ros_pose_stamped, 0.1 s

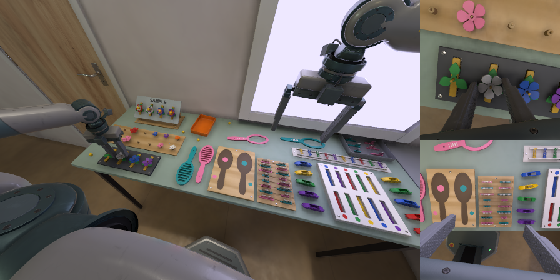R 511 -108 296, 0 0 -100, 0 -100 0, 128. L 353 596 32, 0 0 -100, 45 -89 0, 45. Base. Camera 128 31 592, 63 25 -74, 36 -93 0
right_pose: {position: {x: 0.5109, y: -0.1081, z: 0.2959}, orientation: {x: 1.000, y: 0.000, z: -0.001, w: 0.001}}
right_gripper: {position: 0.1280}
left_pose: {position: {x: 0.3530, y: 0.5959, z: 0.0323}, orientation: {x: 0.973, y: 0.232, z: 0.001, w: 0.001}}
left_gripper: {position: 0.0453}
base: {forward: 0.0000, left: 0.0000, turn_left: 0.000}

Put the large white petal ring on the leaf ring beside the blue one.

right_pose: {position: {x: 0.5110, y: -0.1080, z: 0.2959}, orientation: {x: 1.000, y: 0.000, z: -0.001, w: 0.000}}
left_pose: {position: {x: 0.3533, y: 0.5955, z: 0.0270}, orientation: {x: 0.973, y: 0.231, z: 0.001, w: 0.001}}
left_gripper: {position: 0.0603}
base: {forward: 0.0000, left: 0.0002, turn_left: 0.000}
